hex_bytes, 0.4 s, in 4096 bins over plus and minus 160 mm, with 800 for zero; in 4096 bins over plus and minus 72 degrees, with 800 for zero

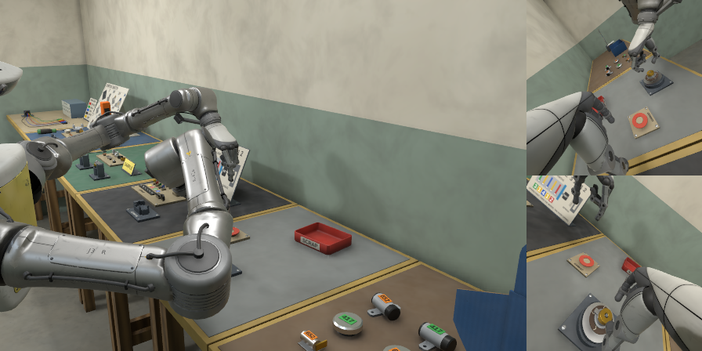R -133 461 1039, 0 100 0, 76 0 65, 24, tips 15 23 122, 17 79 123, 7 47 80, -11 43 72. L -126 397 1329, 1 100 -2, -68 2 74, 44, tips 12 -9 134, 16 -93 135, 7 -47 80, -10 -43 71. Base. Camera 556, 0 29 96, 100 1 0

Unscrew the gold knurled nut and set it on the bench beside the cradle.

8018128907F2801AD0C45800800800800800800800800800800800800800800800800800800927800800800800800800800800800800800800800800800
